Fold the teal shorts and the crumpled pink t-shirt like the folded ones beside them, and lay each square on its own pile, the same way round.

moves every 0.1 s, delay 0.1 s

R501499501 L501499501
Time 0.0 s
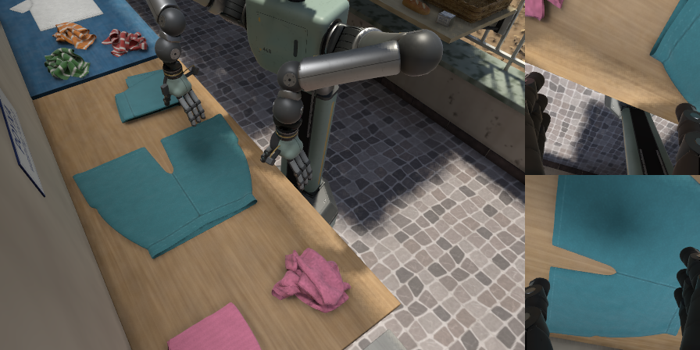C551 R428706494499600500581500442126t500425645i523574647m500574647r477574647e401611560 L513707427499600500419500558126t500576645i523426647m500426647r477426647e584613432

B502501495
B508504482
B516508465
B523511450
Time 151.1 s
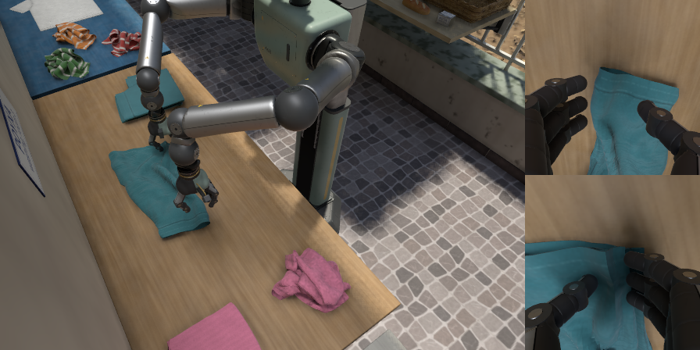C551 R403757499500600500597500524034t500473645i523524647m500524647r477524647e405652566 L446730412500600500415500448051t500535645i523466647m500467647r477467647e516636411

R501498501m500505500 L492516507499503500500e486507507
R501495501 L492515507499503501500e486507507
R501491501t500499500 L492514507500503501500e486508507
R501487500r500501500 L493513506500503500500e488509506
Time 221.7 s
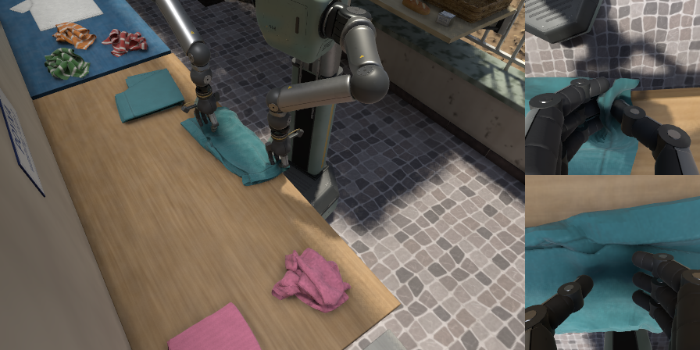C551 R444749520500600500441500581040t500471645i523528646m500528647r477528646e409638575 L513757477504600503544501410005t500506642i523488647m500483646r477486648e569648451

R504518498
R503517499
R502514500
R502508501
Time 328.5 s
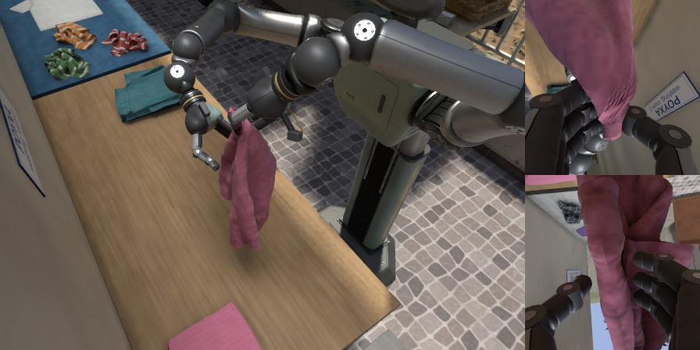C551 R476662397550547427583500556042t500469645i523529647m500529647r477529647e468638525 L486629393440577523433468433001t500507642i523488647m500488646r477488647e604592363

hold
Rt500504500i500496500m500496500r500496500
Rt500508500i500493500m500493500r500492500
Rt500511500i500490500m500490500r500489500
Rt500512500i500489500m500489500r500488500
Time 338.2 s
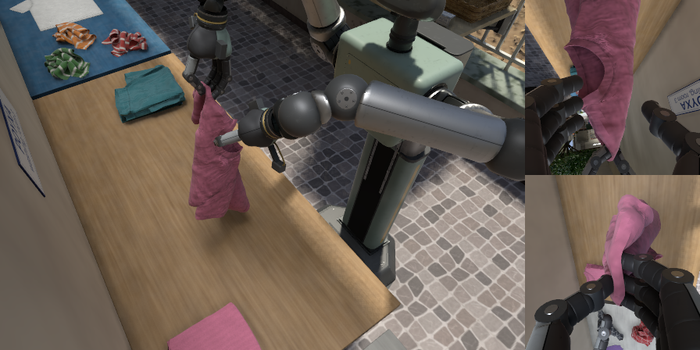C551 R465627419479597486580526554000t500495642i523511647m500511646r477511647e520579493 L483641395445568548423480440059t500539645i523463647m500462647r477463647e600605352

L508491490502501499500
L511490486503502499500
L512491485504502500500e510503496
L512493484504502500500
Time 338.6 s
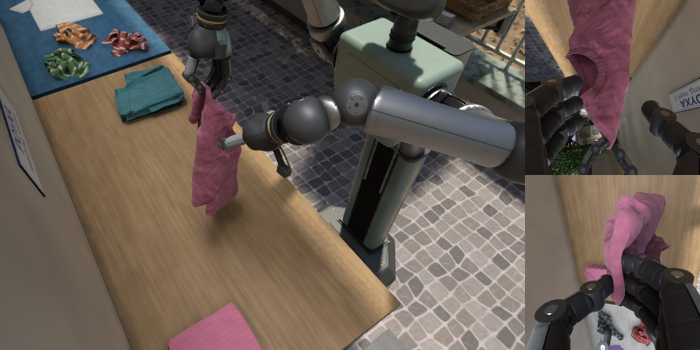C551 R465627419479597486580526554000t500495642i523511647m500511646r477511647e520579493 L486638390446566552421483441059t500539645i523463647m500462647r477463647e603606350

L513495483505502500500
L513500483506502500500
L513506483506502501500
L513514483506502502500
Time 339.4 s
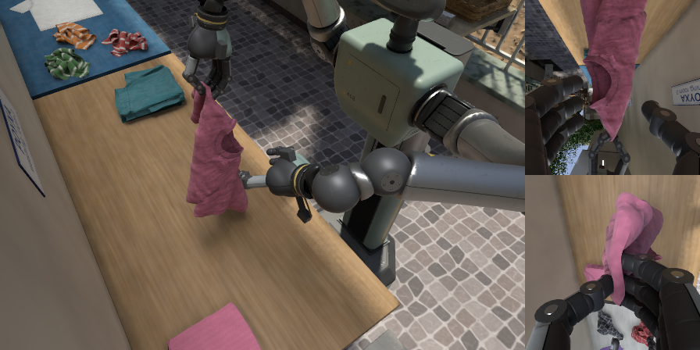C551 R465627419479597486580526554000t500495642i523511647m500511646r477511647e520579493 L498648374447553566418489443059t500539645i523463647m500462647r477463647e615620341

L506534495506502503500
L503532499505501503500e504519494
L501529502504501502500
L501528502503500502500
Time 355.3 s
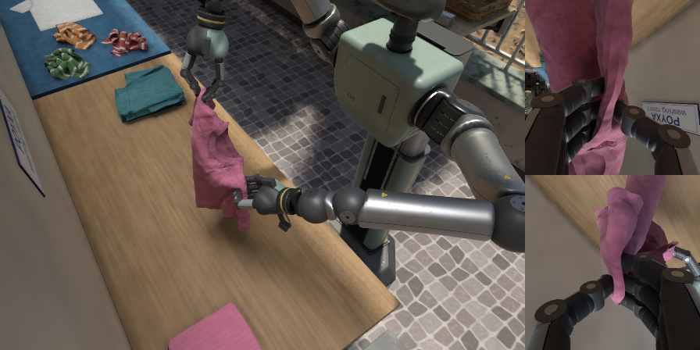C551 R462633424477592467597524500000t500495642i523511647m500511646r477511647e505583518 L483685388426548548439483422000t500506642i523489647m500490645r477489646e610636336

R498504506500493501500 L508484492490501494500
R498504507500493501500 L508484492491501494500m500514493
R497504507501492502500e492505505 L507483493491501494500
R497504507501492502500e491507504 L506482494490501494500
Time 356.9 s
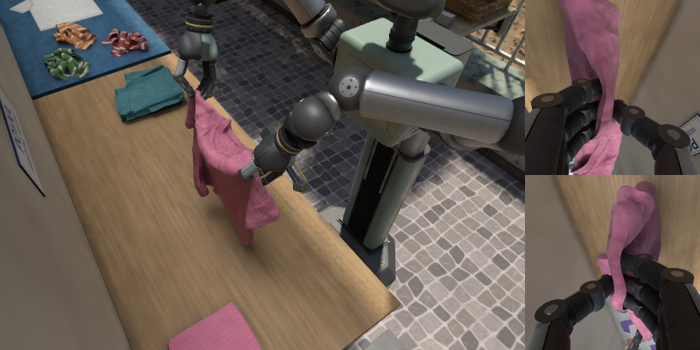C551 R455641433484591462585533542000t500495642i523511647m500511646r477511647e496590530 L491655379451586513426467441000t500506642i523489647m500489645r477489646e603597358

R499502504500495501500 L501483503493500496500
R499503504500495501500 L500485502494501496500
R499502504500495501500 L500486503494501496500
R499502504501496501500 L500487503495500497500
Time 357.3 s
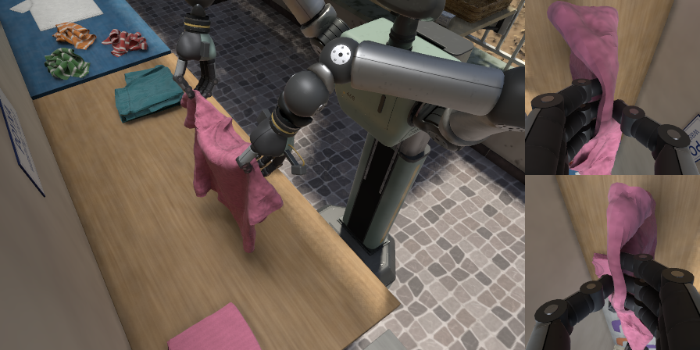C551 R454642435485591462581533547000t500495642i523511647m500511646r477511647e496591531 L491649380456590506424467444000t500505642i523489647m500489645r477489646e600591365

R499502504501497501500 L500488503495500498500
R500501503500497501500 L501490503495501498500
R501501502500497501500 L501490503496501498500
L501494502
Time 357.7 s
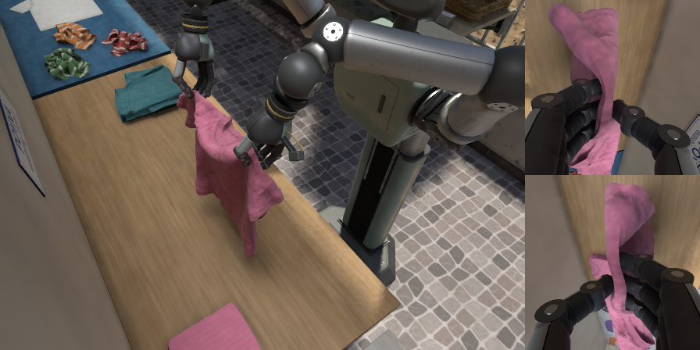C551 R454644436486591462578534552000t500495642i523511647m500511646r477511647e495592533 L491644381460592499422466447000t500505642i523489647m500489645r477489646e596586373

hold
hold
hold
hold
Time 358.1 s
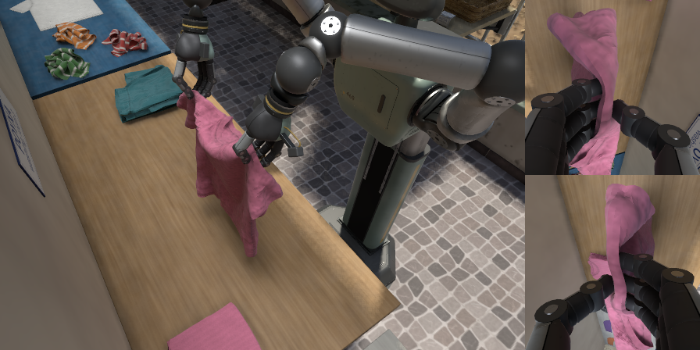C551 R453644436486591462578534553000t500495642i523511647m500511646r477511647e495592533 L491644381460592499422466447000t500505642i523489647m500489645r477489646e596586373

hold
R502498500
L502499500
L502499499
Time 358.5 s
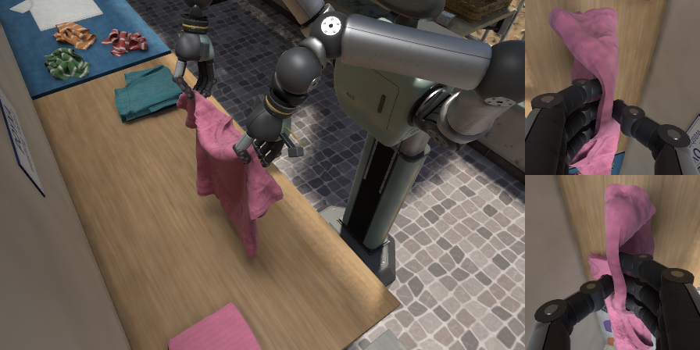C551 R454643436486591462578534552000t500495642i523511647m500511646r477511647e495592533 L491644381460592499422466447000t500505642i523489647m500489645r477489646e596586373

R502499500
hold
hold
hold
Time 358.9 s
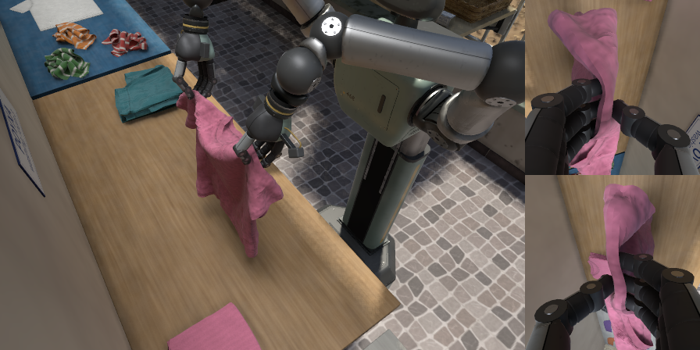C551 R454643436486591462578534552000t500495642i523511647m500511646r477511647e495592532 L491644381460592499422466447000t500505642i523489647m500489645r477489646e596586373

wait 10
B500499500
B499493500
B497482500
B494468501
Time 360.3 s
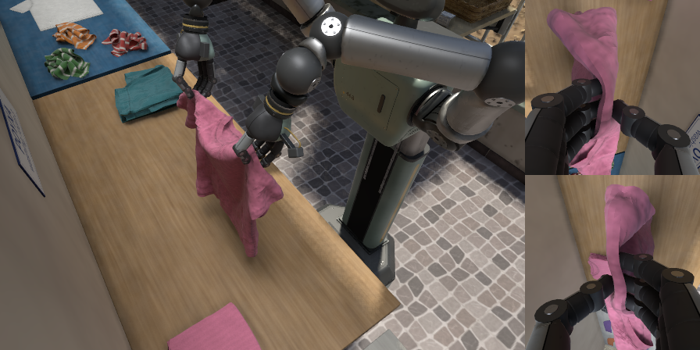C551 R453643436486591462578534553000t500495642i523511647m500511646r477511647e495592533 L490644382460592499422466447000t500505642i523489647m500489645r477489646e595586374

B492457501
B490449501
B489443501
B489440502
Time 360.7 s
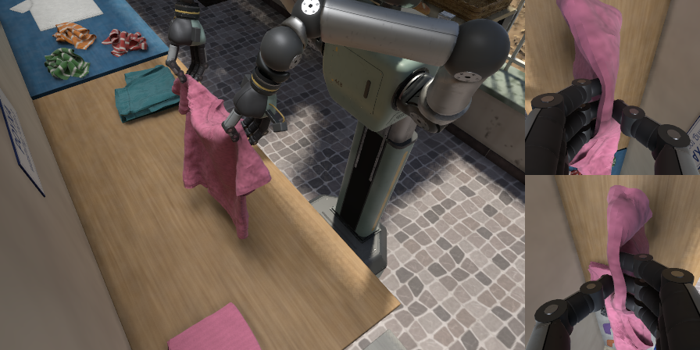C551 R445643456486591462578534553000t500495642i523511647m500511646r477511647e488592550 L482643401460592499422466447000t500505642i523489647m500489645r477489646e589586391

B490441502
B490445501
B491451501
B493461501
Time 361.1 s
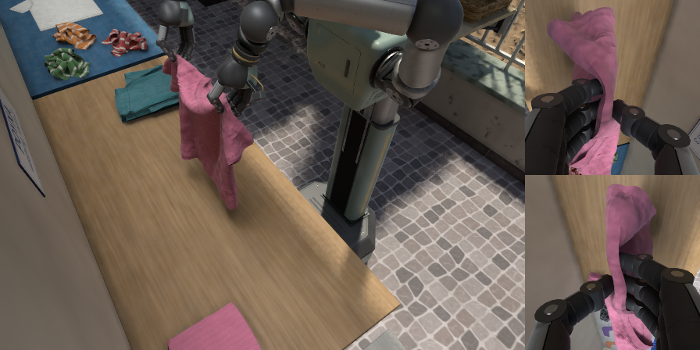C551 R435644479486591461578534553000t500495642i523511647m500511646r477511647e477592573 L472644424460592499423466447000t500505642i523489647m500489645r477489646e579586414

L503499498500500500500 B495472501
B497484500
hold
hold
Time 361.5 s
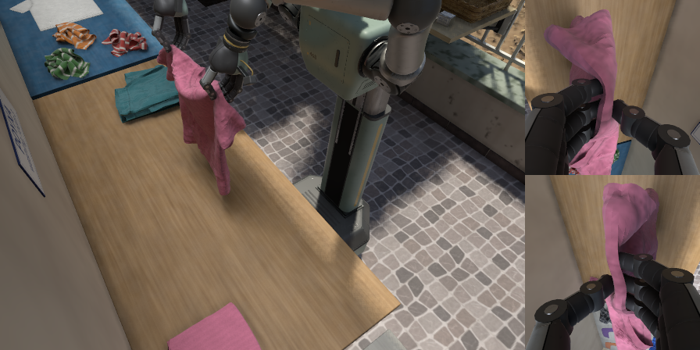C551 R431643489486591461578534553000t500495642i523511647m500511646r477511647e472592585 L468643434461592498423466447000t500505642i523489647m500489645r477489646e574586427

L503500498
hold
hold
hold
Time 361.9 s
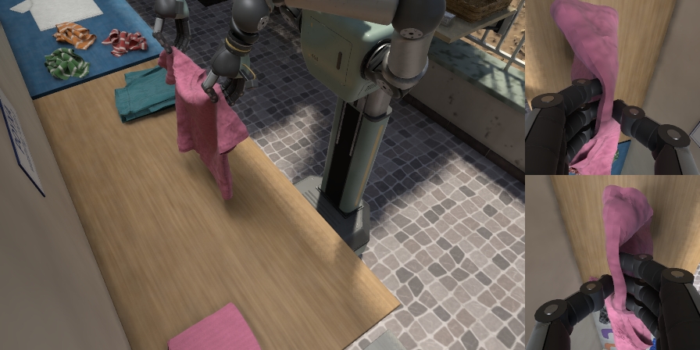C551 R432643487486591462577534553000t500495642i523511647m500511646r477511647e472592585 L469644433461592499423466446000t500505642i523489647m500489645r477489646e574586427

hold
hold
hold
hold
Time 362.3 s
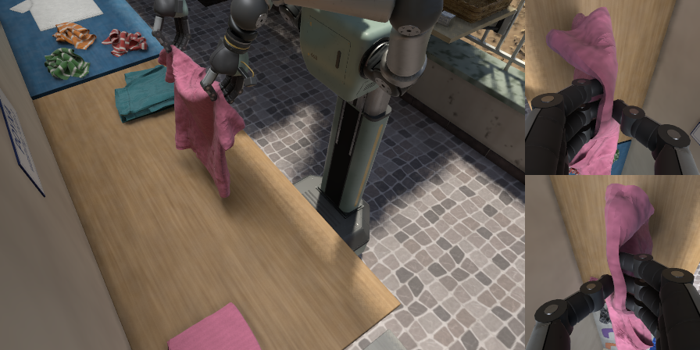C551 R431643488486591461578534553000t500495642i523511647m500511646r477511647e472592585 L469644434461592498423466447000t500505642i523489647m500489645r477489646e574586427

hold
R496499497499500501500 L496499497499500501500
R490500493498500502500 L490499492498500502500
R486501489498500503500 L486500488498500503500
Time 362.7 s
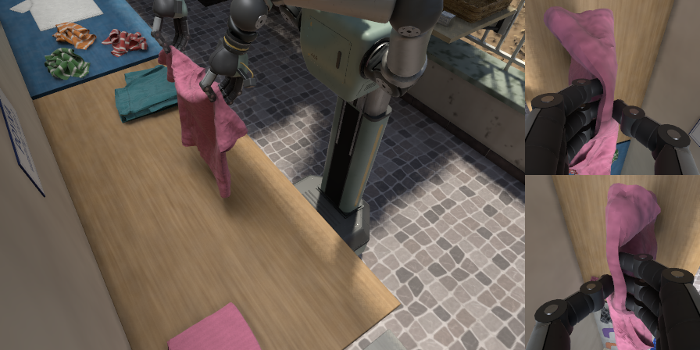C551 R430643487485591461577535553000t500495642i523511647m500511646r477511647e472592585 L467643432460591498423465447000t500505642i523489647m500489645r477489646e573586427

R485501487498500503500 L485501486498500503500
R484500485498500503500 L483500485498500503500
R482500484498500504500 L482500484498500504500
R479500483497500505500 L480501483497500504500
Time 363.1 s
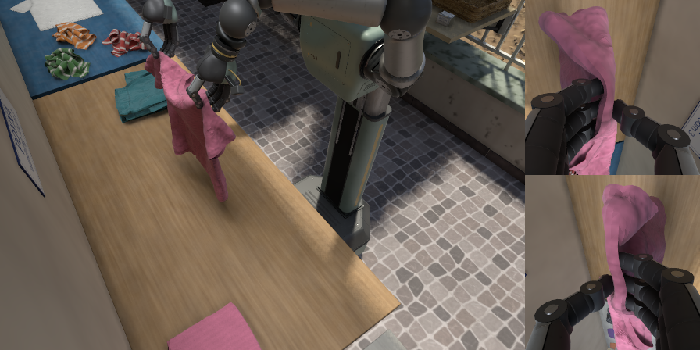C551 R422644480482589458576540552000t500495642i523511647m500511646r477511647e470593580 L459644426456590495424460448000t500505642i523489647m500489645r477489646e569587427

R478501482497501504500 L478502481497500504500
R477502482497501504500 L476502481497501505500
R475504481497500505500 L476503480497501505500
R475504480497500505500 L476504479497500504500
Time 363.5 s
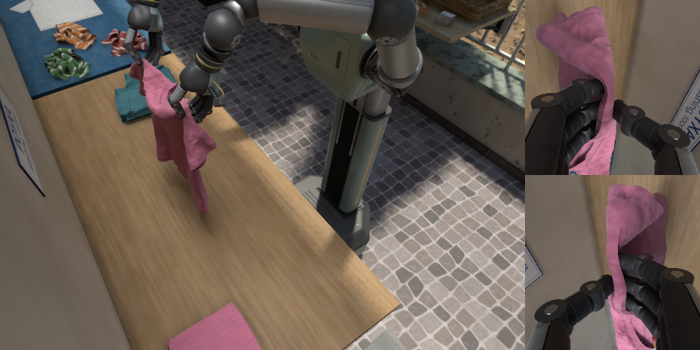C551 R410645471475585454573547550000t500495642i523511647m500511646r477511647e466596570 L448645416450586491427453451000t500505642i523489647m500489645r477489646e561591427

R475504480497500504500 L475504479497500504500
R475504480497500504500 L474503480497500505500
R475505480497501504500 L475504480497500505500
R476505481497501504500 L477505481498500504500
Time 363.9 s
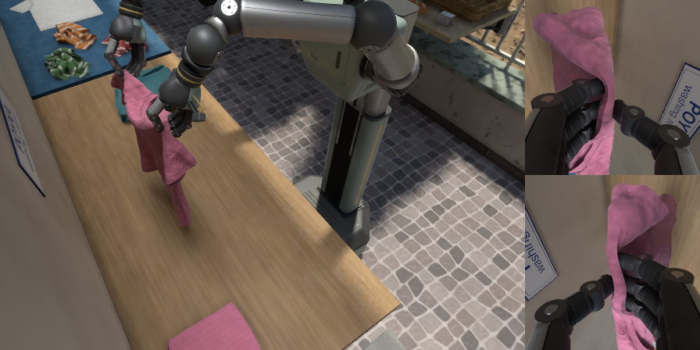C551 R400647463472583451570552548000t500495642i523511647m500511646r477511647e464599563 L437647408446583488430447453000t500505642i523489647m500489645r477489646e554595427

R477505482498500504500 L477506482498500503500e474522501
R478507483498500504500 L478507483498500503500e473524500
R479509484498500503500 L479510484498500503500e476522502
R481511486498500503500 L481511485498500503500e478520504
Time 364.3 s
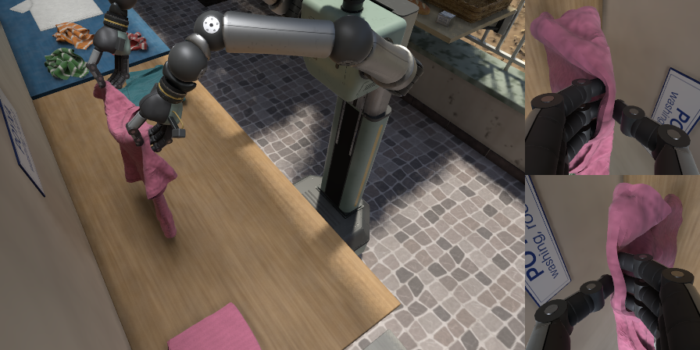C551 R389651454467580449568557546000t500495642i523511647m500511646r477511647e463604552 L427651399442580486432443454000t500505642i523489647m500489645r477489646e544603427

R483512487498500503500 L483511487498500503500e479520505
R485511489 L486511488e480522505
R487510490499500502500 L488511490499500502500e479523506
R490509491499500502500 L489509491499500502500e481522507
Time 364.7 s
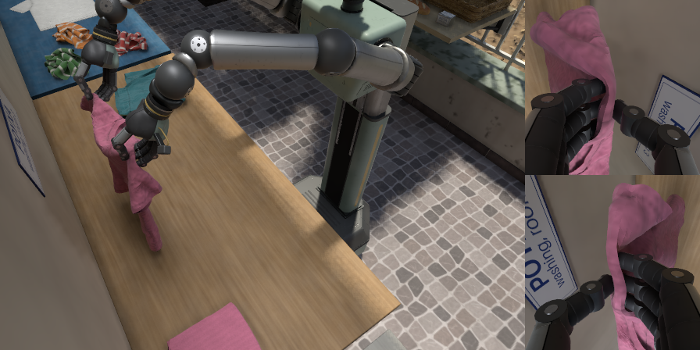C551 R381656448465578447566560545000t500495642i523511647m500511646r477511647e461610543 L419656393440578485434440455000t500505642i523489647m500489645r477489646e537610429

R492508493 L491508493
R496504498499501501500 L496504497499500501500
R500501500
hold
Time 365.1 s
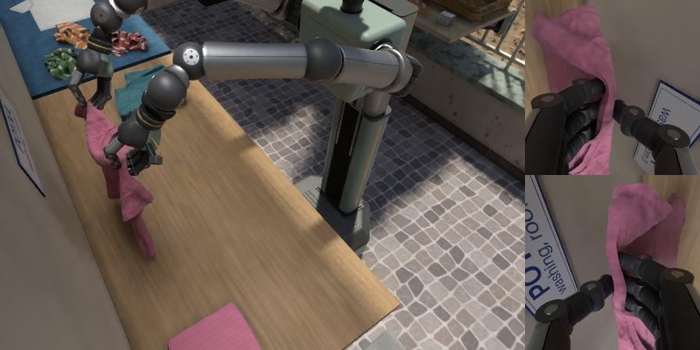C551 R377659445464577447566561544000t500495642i523511647m500511646r477511647e461615538 L415659390439577484434439456000t500505642i523489647m500489645r477489646e531616431

hold
hold
R502500501
L502501501
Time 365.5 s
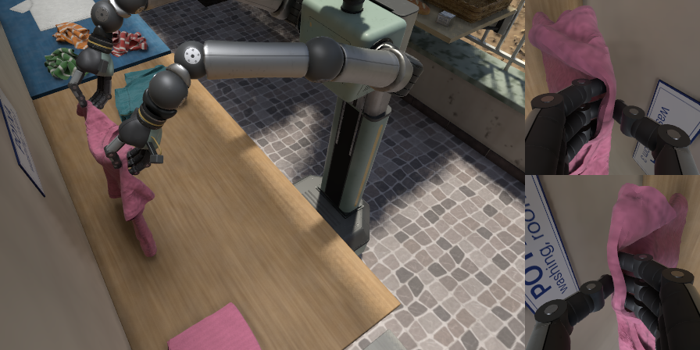C551 R378659445464576447565562544000t500495642i523511647m500511646r477511647e461615538 L415659390438577484435438456000t500505642i523489647m500489645r477489646e532616430

L503501501
hold
hold
hold
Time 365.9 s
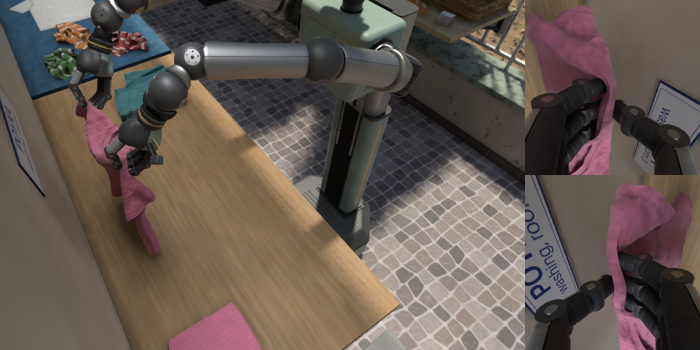C551 R378659445464576447565562544000t500495642i523511647m500511646r477511647e461615538 L415659390438577484435438456000t500505642i523489647m500489645r477489646e532616430

hold
hold
hold
hold
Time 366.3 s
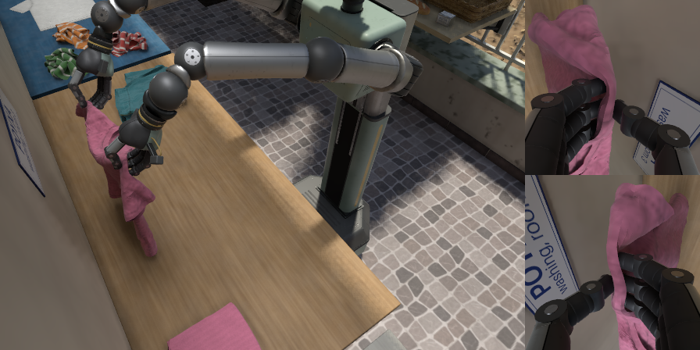C551 R378659445464576447565562544000t500495642i523511647m500511646r477511647e461615538 L415659390438577484434438456000t500505642i523489647m500489645r477489646e532616430

R505503503 L506504502
R508507505 L509507504
R510509507 L510509506
R511509507 L511510507
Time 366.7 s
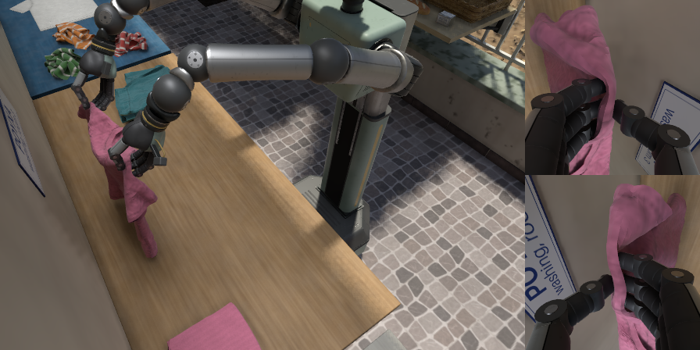C551 R379661446464576447565562544000t500495642i523511647m500511646r477511647e460614541 L417661391438577484435438456000t500505642i523489647m500489645r477489646e534615428

R511511508 L512511507
R512512508 L512511507
R513512508 L513513508
R514512509 L514513509
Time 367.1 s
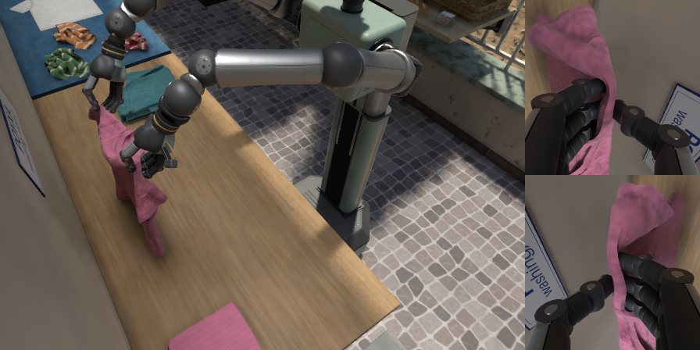C551 R383666449463576447565562544000t500495642i523511647m500511646r477511647e457613549 L421667394438577483435438456000t500505642i523489647m500489645r477489646e540614422

R515513510 L515513510
R516513510 L516513510
R517514511 L517514511
R518514511 L518514511
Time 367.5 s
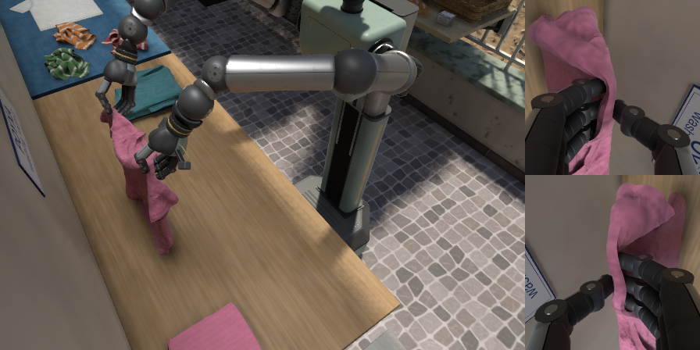C551 R389672453463576447565562544000t500495642i523511647m500511646r477511647e455613558 L427673398438577483435438456000t500505642i523489647m500489645r477489646e547614416

R518515512 L519515511
R518515512 L519516512
R519516512 L519517513
R520517512 L519517513
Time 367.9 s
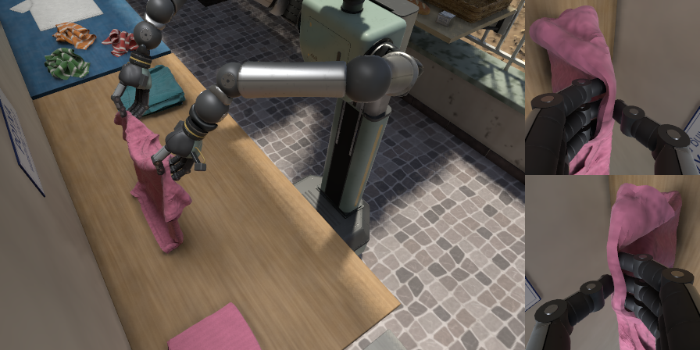C551 R398680459463576447565562544000t500495642i523511647m500511646r477511647e453615568 L435681404438577483435438456000t500505642i523489647m500489645r477489646e554615409

R520519513 L520518512
R520519513500499500500 L520519513
R520519513 L520520513500500501500
R520519513 L520519513
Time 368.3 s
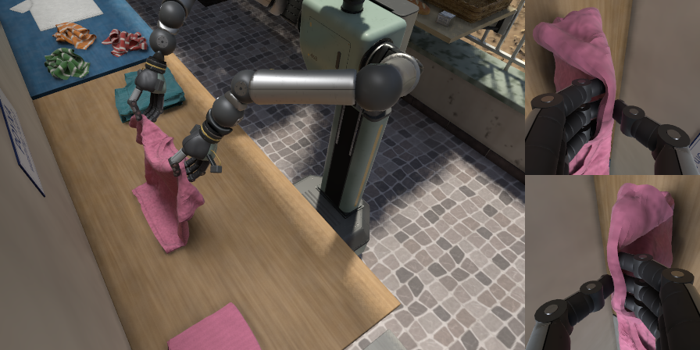C551 R405688464464576446565562544000t500495642i523511647m500511646r477511647e452617573 L442688409438577483435438456000t500505642i523489647m500489645r477489646e558616406

R520520513500500500500 L521519513
R521520513 L521520513e505504495
R521521514 L521521513
R520520514 L520520513
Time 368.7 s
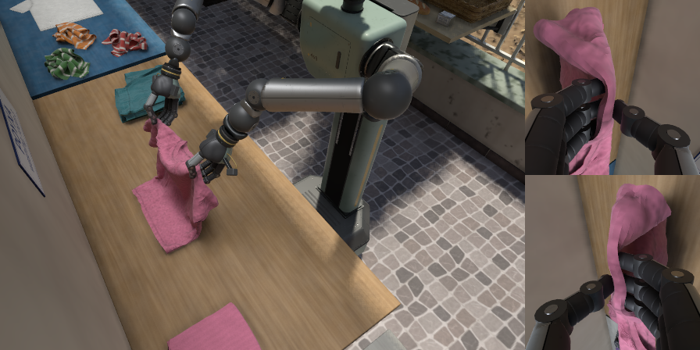C551 R413697469463576446565562544000t500495642i523511647m500511646r477511647e451620580 L451697414437576483435437456000t500505642i523489647m500489645r477489646e563619403

R520521513e495516511 L520521513
R520521512499500501500e494520511 L520521513
R519522513 L520522513500500501500
R519522513 L519522513
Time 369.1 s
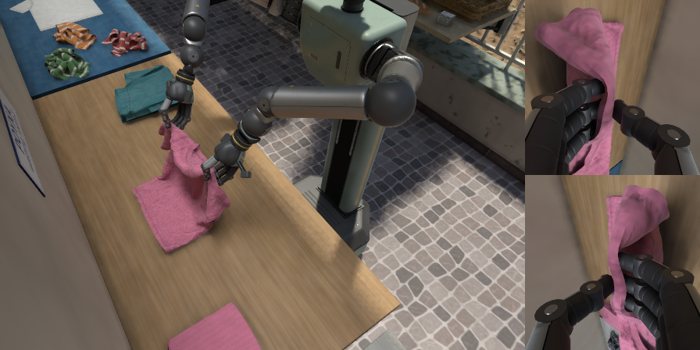C551 R421707475463575446564563543000t500495642i523511647m500511646r477511647e449626585 L459707420437576483435437457000t500505642i523489647m500489645r477489646e565622400

R520522512 L519522512
R519521512500500501500 L519522512499500500500
R519521512 L519521512499500501500
R518520512 L519520512e498509498
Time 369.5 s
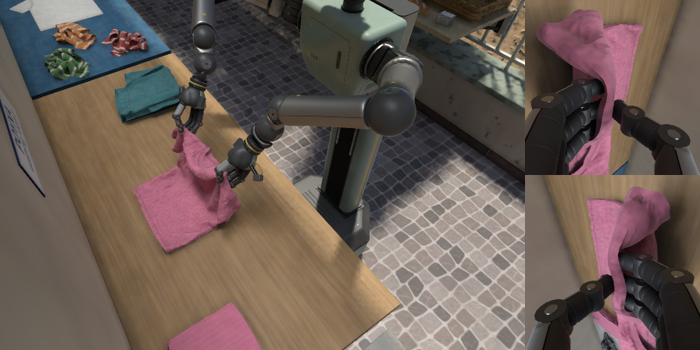C551 R429716480462575446564564544000t500495642i523511647m500511646r477511647e448631589 L467717425437575482436436457000t500505642i523489647m500489645r477488646e566626398

R519520512499500500500 L519519512e498509498
R519518512e497520508 L518517512e499516495
R518516512e498519508 L518516512e502522492
R518515512 L518516512e500518495
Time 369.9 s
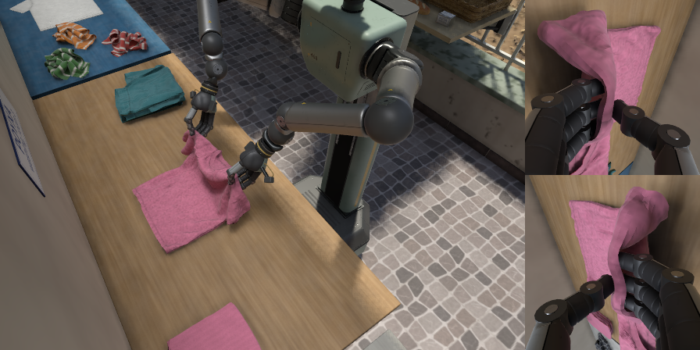C551 R437725486462574445564564543000t500495642i523511647m500511646r477511647e447638592 L474725430436575482436436457000t500505642i523489647m500489645r477488646e566631396

R518514511 L519515511
R518513511 L518514511
R518513512e499516506 L518513511
R517512511e500518508 L517512511
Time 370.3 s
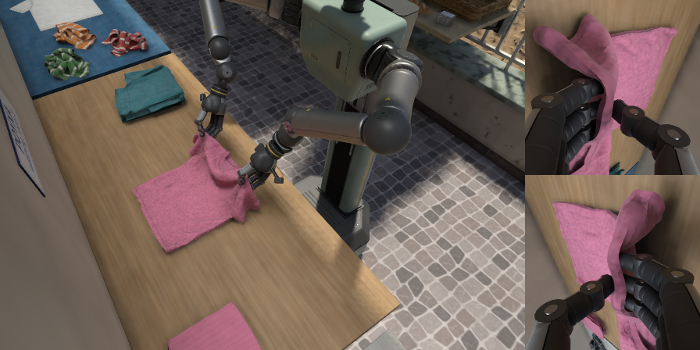C551 R444732491462574445563564543000t500495642i523511647m500511646r477511647e447643595 L482732435436575482436436457000t500505642i523489647m500489645r477488646e566637395

R516512511e500517507 L516511511e500515497
R515509509 L515510511e502520496
R515509509 L514509509e501516497
R514508509 L514508509
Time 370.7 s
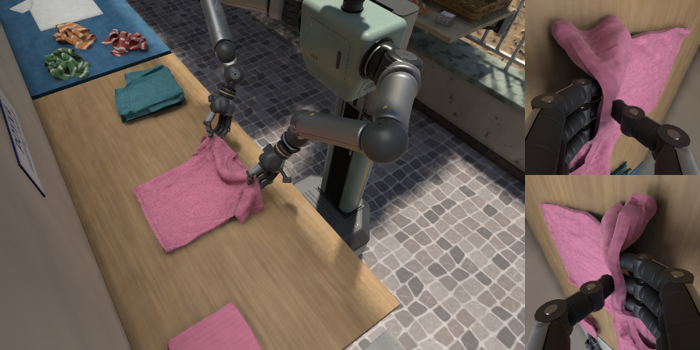C551 R451737495462574445563564543000t500495642i523511647m500511646r477511647e447650599 L489738440436575482436436457000t500505642i523489647m500489645r477488646e566645393

R513508508 L513507509
R512507508 L512506508
R511506508 L512506507
R510504506e501509505 L510505506
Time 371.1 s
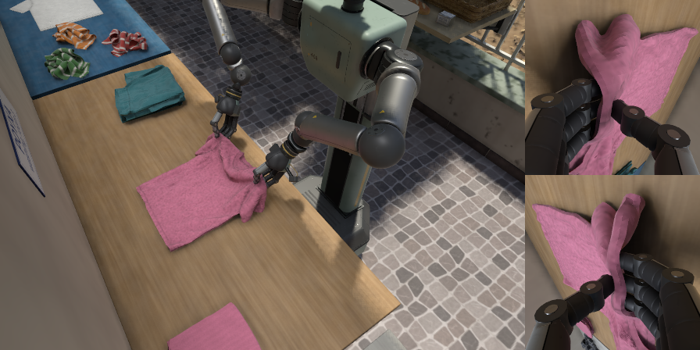C551 R456740498462574445564564543000t500495642i523511647m500511646r477511647e447653600 L493741443436575482436436457000t500505642i523489647m500489645r477488646e565647393

R507502503e501507503 L506503504
Re500503501
hold
hold
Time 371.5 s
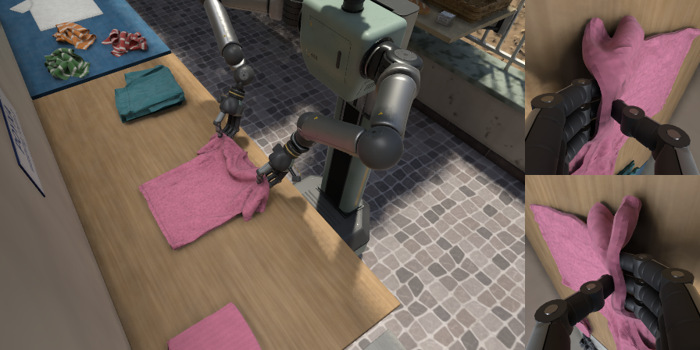C551 R458741500462574445564564543000t500495642i523511647m500511646r477511647e448655602 L495742444436575482436436457000t500505642i523489647m500489645r477488646e565649393

hold
hold
R500499500 L500498501
R500500500 L500497501
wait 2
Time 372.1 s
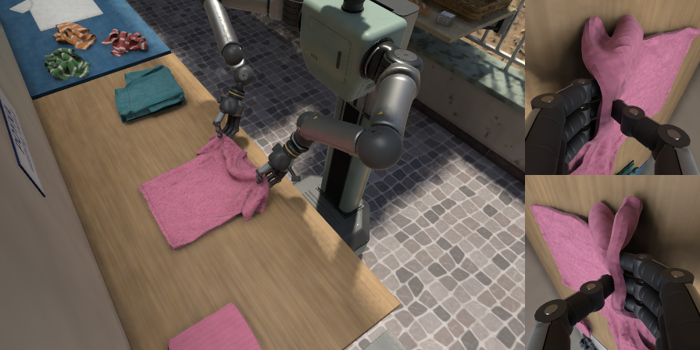C551 R457741499462574445564564543000t500495642i523511647m500511646r477511647e448655602 L495742444436575482436436457000t500505642i523489647m500489645r477488646e564648393

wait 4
R502501501 L502502501
R504504502 L504504502
R505506504 L506506503
R506507504 L506507504
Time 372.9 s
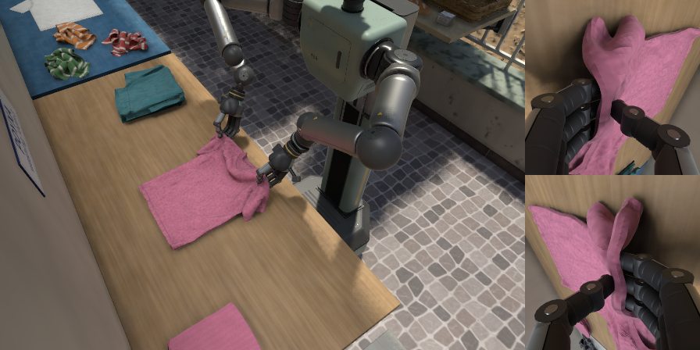C551 R458743500462574445564564543000t500495642i523511647m500511646r477511647e448656603 L495743445436575482436436457000t500505642i523489647m500489645r477488646e564649393

R507509504 L506508504
R506510504e502513504 L507509504e507515496
R506510504e504515507 L507510504e510519496
R507510505e504515507 L507511504e510518497
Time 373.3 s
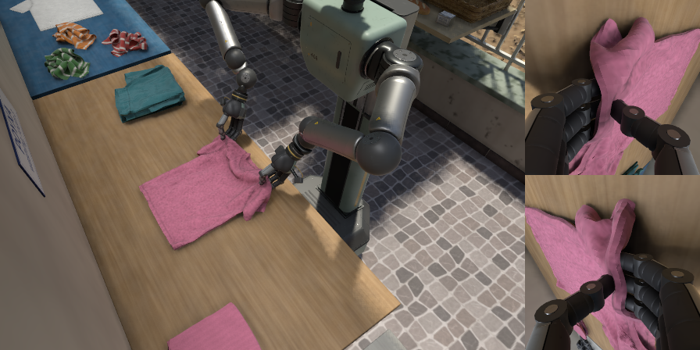C551 R460747502462574445564564543000t500495642i523511647m500511646r477511647e449660604 L498746446436575482436436457000t500505642i523489647m500489645r477488646e565654393

R506510505e505512505 L506510504
R506510504e504511503 L506510504
R505509503 L506509504e508512498
R504509504 L506509503e511514497
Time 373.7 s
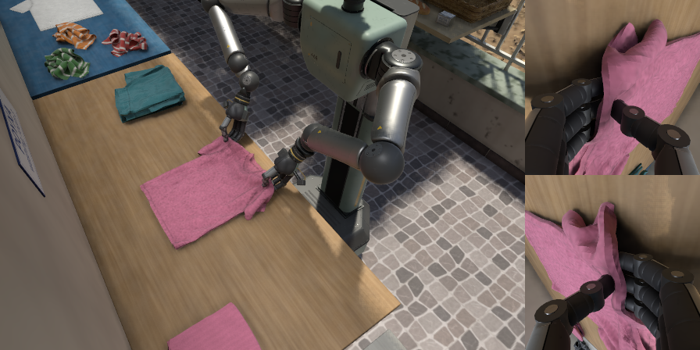C551 R462751503462574445564564543000t500495642i523511647m500511646r477511647e451666607 L500751448436575482436436457000t500505642i523489647m500489645r477488646e568660392

R504507503 L505507502e511512498
R504506503e502509502 L503504501e510509499
R502503502500500501500e502506502 L502502501
Re501503500
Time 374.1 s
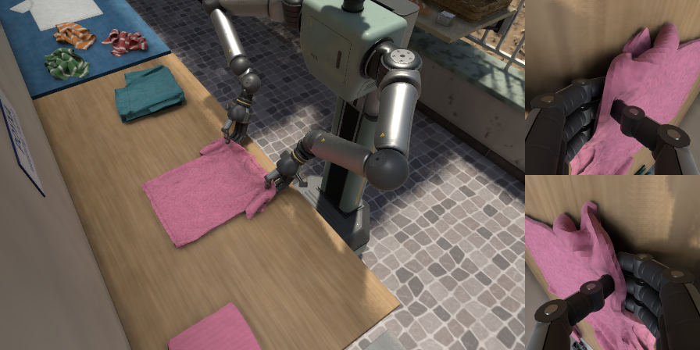C551 R464755504462574445564564543000t500495642i523511647m500511646r477511647e452669609 L502755448436575482436436457000t500505642i523489647m500489645r477488646e572666391

hold
hold
L501499500
Rt500487503i500503500m500504501r500503500 Lt500513503i500497499m500496501r500497500
Rt500481504i500507500m500509502r500506500 Lt500519504i500494500m500491502r500494501
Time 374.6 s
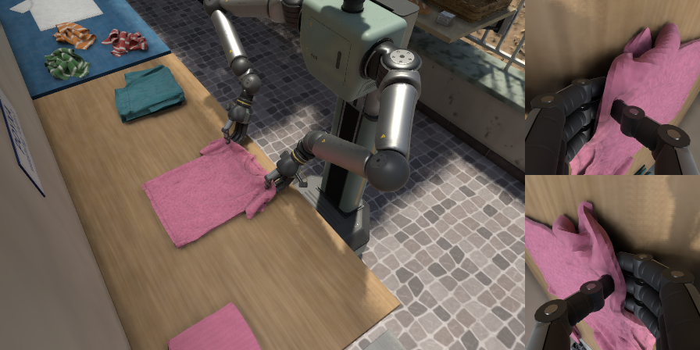C551 R464755505462574445563564543000t500495642i523511647m500511646r477511647e452670609 L502755448436575482436436457000t500505642i523489647m500489645r477488646e573666391

Rt500476503i500510500m500514501r500510500 Lt500525503i500490499m500486501r500491500
Rt500484502i500509500r500509500 Lt500516501i500491500r500491500
Rt500494500m500506500 Lt500506500m500494500
Rm500501500 Lt500499500m500499500
